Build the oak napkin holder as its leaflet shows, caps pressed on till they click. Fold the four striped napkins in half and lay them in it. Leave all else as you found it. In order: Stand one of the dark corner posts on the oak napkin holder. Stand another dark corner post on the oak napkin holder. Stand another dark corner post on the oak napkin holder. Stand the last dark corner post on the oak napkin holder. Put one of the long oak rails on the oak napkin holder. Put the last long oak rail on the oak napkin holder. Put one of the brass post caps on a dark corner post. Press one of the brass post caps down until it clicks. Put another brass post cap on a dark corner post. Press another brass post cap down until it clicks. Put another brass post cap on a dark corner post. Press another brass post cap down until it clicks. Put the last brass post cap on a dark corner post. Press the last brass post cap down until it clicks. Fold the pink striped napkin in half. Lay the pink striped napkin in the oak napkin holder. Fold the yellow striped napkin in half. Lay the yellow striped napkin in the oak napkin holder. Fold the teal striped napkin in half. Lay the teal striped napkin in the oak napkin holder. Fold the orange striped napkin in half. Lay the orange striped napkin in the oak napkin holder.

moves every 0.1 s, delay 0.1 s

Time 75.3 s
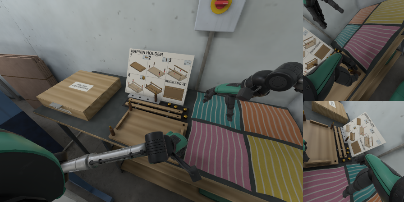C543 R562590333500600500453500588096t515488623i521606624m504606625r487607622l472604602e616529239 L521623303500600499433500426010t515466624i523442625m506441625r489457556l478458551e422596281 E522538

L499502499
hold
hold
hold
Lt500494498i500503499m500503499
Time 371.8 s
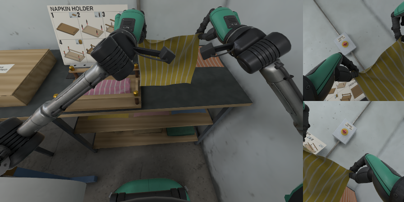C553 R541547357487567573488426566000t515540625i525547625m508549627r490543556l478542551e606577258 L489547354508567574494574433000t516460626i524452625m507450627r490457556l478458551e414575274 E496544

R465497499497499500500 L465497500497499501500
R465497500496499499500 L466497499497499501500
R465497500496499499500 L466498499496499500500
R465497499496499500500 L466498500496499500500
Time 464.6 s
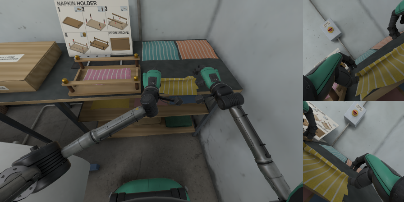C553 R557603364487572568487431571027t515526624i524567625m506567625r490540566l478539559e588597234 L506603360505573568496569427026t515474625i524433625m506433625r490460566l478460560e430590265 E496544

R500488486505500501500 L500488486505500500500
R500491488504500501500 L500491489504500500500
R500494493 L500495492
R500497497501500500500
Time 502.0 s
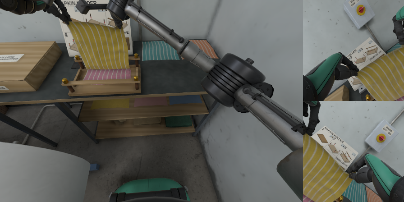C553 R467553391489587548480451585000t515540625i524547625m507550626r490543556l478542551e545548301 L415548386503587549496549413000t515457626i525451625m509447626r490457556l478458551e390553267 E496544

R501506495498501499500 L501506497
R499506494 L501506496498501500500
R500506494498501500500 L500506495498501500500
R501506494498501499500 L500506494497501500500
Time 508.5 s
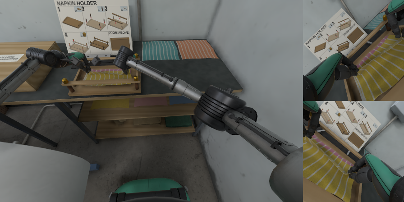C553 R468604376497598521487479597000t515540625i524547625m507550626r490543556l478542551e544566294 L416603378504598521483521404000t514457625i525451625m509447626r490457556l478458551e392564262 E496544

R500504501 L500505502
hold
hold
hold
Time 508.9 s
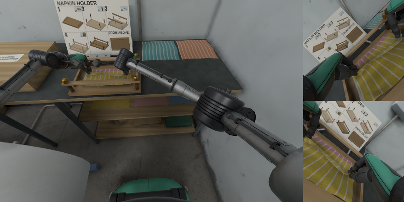C553 R468605377497598521487479597000t515540625i524547625m507550626r490543556l478542551e543566294 L416605378505598520482521404000t514457625i525451625m509447626r490457556l478458551e393565263 E496544

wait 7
R499500501498500500500 L500499501499500500500
R499499503496500499500e495490504 L499499502498500500500
R498499505494499499500e492485506 L499499504498499501500
R498499506493499499500e489483505 L498500505497499501500
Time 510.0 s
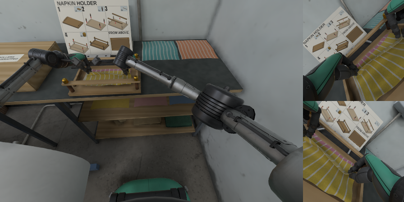C553 R468605377498598517487483598000t515540625i524547625m507550626r490543556l478542551e542564294 L416605379504598519482519403000t514457625i525451625m509447626r490457556l478458551e393565264 E496544

R498499506492499499500e486483504 L498499505497499501500
R499498506492499499500e485483503 L498498505497500500500
R499499505494499499500e486486503 L498500503497500500500
R499498504496500499500e489488501 L499499503498499501500
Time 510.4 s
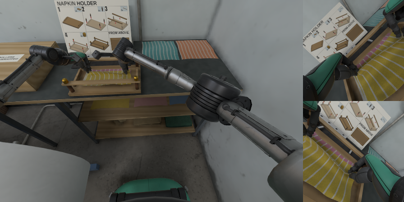C553 R467605380499600506485494599000t515540625i524547625m507550626r490543556l478542551e537557296 L415605381504599515483515403000t514457625i525451625m509447626r490457556l478458551e395564267 E496544

Re494493501 L500500501499499501500
R500499500499500500500
R500500500
hold
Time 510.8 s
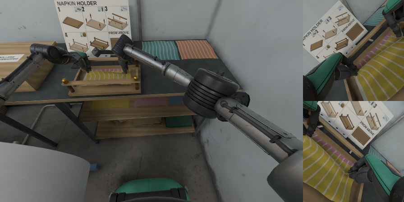C553 R467605380500600503485497599000t515540625i524547625m507550626r490543556l478542551e534554296 L415605381503599513484514402000t514457625i525451625m509447626r490457556l478458551e396563268 E496544

hold
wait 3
Rt502524490i496491496m498488493 Lt503475490i496511496
Rt501514494i498498499m498496496r500499502l501499502 Lt502486494i498503498m497505496r500502502l500501501
R500499501t500499498i500510501m499507498r501496505l501497504e503495501 Lt501503498i499492500m498496498r500501505l501502505
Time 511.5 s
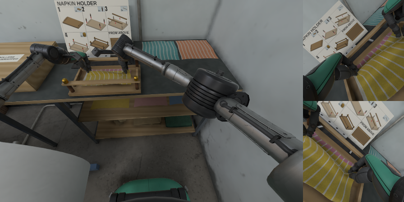C553 R467605380500600503485497599000t515540625i524547625m506550626r490543556l478542551e534554296 L415605381503599513484514402000t514456625i525451625m509447626r490457556l478458551e396563268 E496544

R500499501501500500500t500490499i500516501m501513499r500497508l501498507e503495503 L500499500501500500500t501513499i499486501m498490499r500502509l501503508
Rt501488500i500517500m501514500r500499507e503496502 Lt501514499i500485500m499490499
R500499501501500501500m500509501r500500504l500500504 L500499499501500499500t500513500i499490500r500501505
R500498502502500501500t500496500i500505500m500503500r500500502 L500498499502500499500t500505500i500497499m500497500l500500502
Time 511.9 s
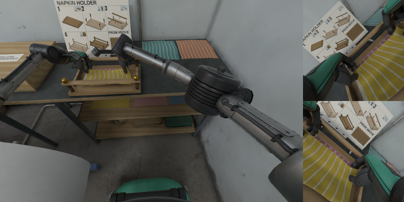C553 R467605381500600504485496599017t515531624i524563625m507563625r490540564l479540558e535552297 L415604381503599514484515402015t515468624i524437626m506438625r490459564l479461558e396563268 E496544

R500497502503500501500i500501500r500500502l500500501e503496503 L500498499i500501500r500501501
R499496503504500501500i500499500r500500501l500500501e504494503 L500496499503500500500t500499500
R500495506505500501500e504494503 L500494499504500500500r500500501
R500496506505500501500e503497502 L500495499504500499500m500501500
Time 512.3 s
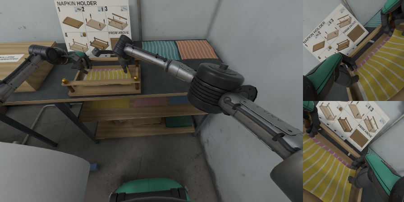C553 R466604382498600509485491598021t515529624i524565625m506565625r490540566l479539559e536551298 L415604381503598518484518403019t515470624i524437625m507436625r490460566l479461559e395564267 E496544

R499494506506500501500e504497502 L500494500504500499500
R500492503506499501500e508496503 L500492498504500499500
R501489500506499501500e512495504 L501490497504499499500
R502486498506499501500e516495505 L501487496
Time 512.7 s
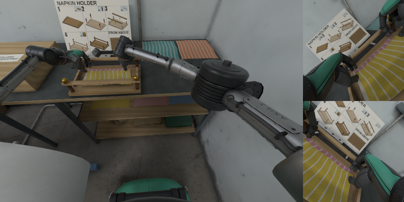C553 R466602384497599516485484597020t515529624i524565625m506565625r490540566l478539560e538550299 L415601381504597523484523404018t515470624i524437625m507437625r490460566l479461560e393564264 E496544

R501485495506498501500 L502487495502498500500
R501484495506498501500 L501485495502498500500
R501481494505498501500 L501483495502498500500
R502479492504498501500 L501481493502498500500
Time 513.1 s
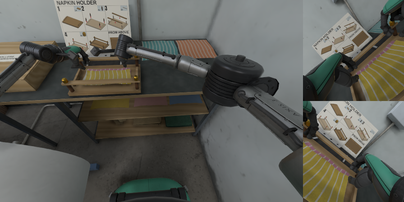C553 R467595383495597526483474595020t515529624i524565625m506565625r490540566l478539560e545548300 L415595379504596527487527405018t515470624i524437625m507437625r490460566l479461560e391563262 E496544

R502477490 L502479490
R503476489502498500500 L501477490501498500500
R502477488 L501477491502498499500e492491493
R502481490501498500500 L501482493
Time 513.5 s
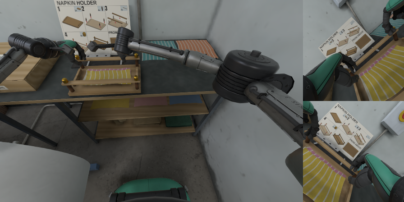C553 R468585379494595529480470593020t515529624i524565625m506565625r490540566l478539560e551546302 L416586376503596529490529405018t515470624i524437625m507437625r490460566l479461560e388561259 E496544

R501485493 L501487494
R501493497 L501493497500499500500
R500497499500500500500 L500497499
L500499500500500500500
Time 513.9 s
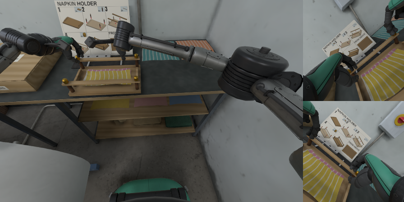C553 R468581377493595530479469593020t515529624i524565625m506565625r490540566l478539560e554544302 L416582374504595531492531405018t515470624i524437625m507437625r490460566l479461560e386559257 E496544

L500500500
hold
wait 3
B504500500
B512500500
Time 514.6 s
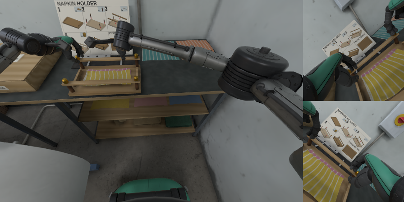C553 R468581377493595530479469593020t515529624i524565625m506565625r490540566l478539560e554544302 L416582374504595530491531405018t515470624i524437625m507437625r490460566l479461560e386559257 E496544

B521500500
B527500500
B531500500
B532500500
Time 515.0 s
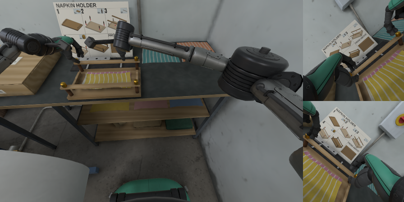C553 R468581377493595530479469593020t515529624i524565625m506565625r490540566l478539560e554544302 L416582374504595531491531405018t515470624i524437625m507437625r490460566l479461560e386560258 E496544

B530500500
B526500500
B519500500
B511500500
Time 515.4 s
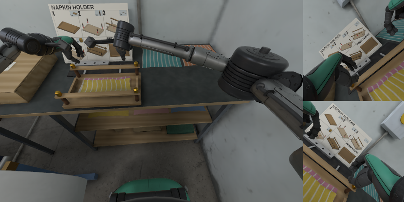C553 R468581377493595530479470593020t515529624i524565625m506565625r490540566l478539560e554544302 L416582374504595530491531405018t515470624i524437625m507437625r490460566l479461560e386559257 E496544

hold
hold
hold
hold
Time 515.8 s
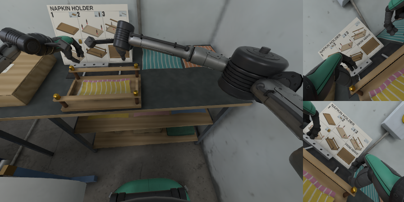C553 R468581377493595530479469593020t515529624i524565625m506565625r490540566l478539560e554544302 L416582374504595530491531405018t515470624i524437625m507437625r490460566l479461560e386559258 E496544

hold
hold
hold
hold
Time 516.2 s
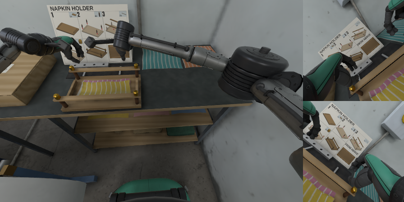C553 R468581377493595530479470593020t515529624i524565625m506565625r490540566l478539560e554544302 L416582374504595530491531405018t515470624i524437625m507437625r490460566l479461560e386559257 E496544

hold
R497498500500499501500
R493495501501497502500e498509498
R489492501502494504500e498514497
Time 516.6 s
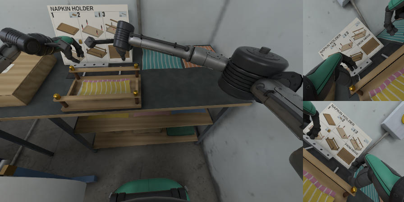C553 R468581377493595530479469593020t515529624i524565625m506565625r490540566l478539560e554544302 L416582374504595530491531405018t515470624i524437625m507437625r490460566l479461560e386559257 E496544

R489489503503493505500e498518496
R490486506504493506500e497521495
R494486510505493507500e496526493
R501486515506494508500e496529490
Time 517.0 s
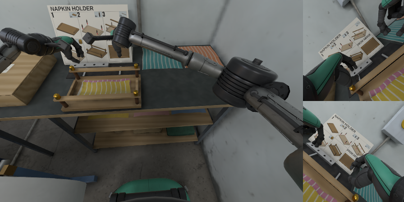C553 R463576378484593532473465589020t515529624i524564625m506565625r490540566l478539560e553551301 L416582374504595530491531405018t515470624i524437625m507437625r490460566l479461560e386559257 E496544

R511488520507496508500e497531488
R522494525508499507500e497533486
R534502529509502505500e497535483
R545511531508505503500e498534481
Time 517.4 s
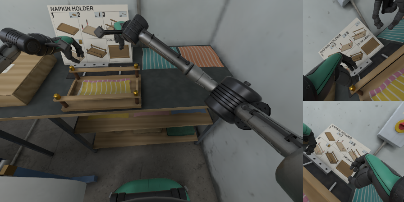C553 R466571387472588539471454584020t515529624i524564625m506565625r490540566l478539560e551563296 L416582374504595530491531405018t515470624i524437625m507437625r490460566l479461560e386559258 E496544

R555521530507507501500e498533479
R562531527506508498500e498532478
R565538522505510496500e499529478
R564542516503510495500e499525479
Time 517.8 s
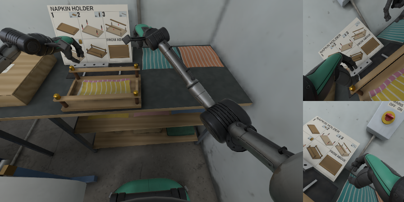C553 R487578399474583549479445581020t515529624i524564625m506565625r490540566l478539560e550576288 L416582374504595530491531405018t515470624i524437625m507437625r490460566l479461560e386559257 E496544

R559542510501510495500e499521480
R552539505500509495500e499517483
R542532501500507495500e499513486
R528522500500505496500e499509490
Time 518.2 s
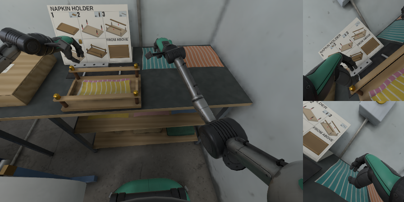C553 R512595404486583553486445582020t515529624i524564625m506565625r490540566l478539560e550585280 L416582374504595530491531405018t515470624i524437625m507437625r490460566l479461560e386559257 E496544

R515512499e498504495
R505504499500501499500e499502498
hold
hold
